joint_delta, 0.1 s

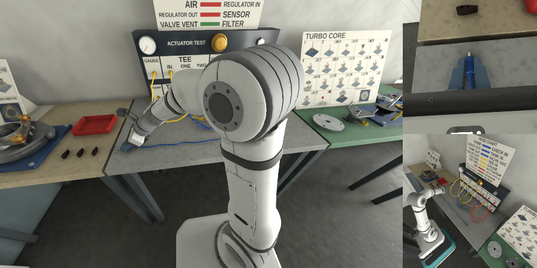R joints -34 10 117 65 43 -102, 413 404 856, -1 74 -67, 100 1 -1, 12. Torso joints 243. Base. Camera 5 139 1278, 72 -10 -69, -14 -99 0

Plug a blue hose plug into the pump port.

R500491492485507521488 B500500500
